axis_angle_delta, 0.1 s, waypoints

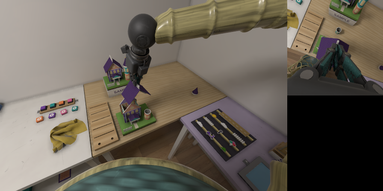R 541 81 314, 28 20 -94, 59 -80 1, 3. Base. Head 5 45. Camera 131 7 621, 71 6 -70, 8 -100 0

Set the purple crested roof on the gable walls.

position: -1.2 2.9 -3.0; rotation: 0.13 0.08 -0.99 3.5; gripper: 0.0
base: 0.0 0.0 0.0
head: -0.3 0.0
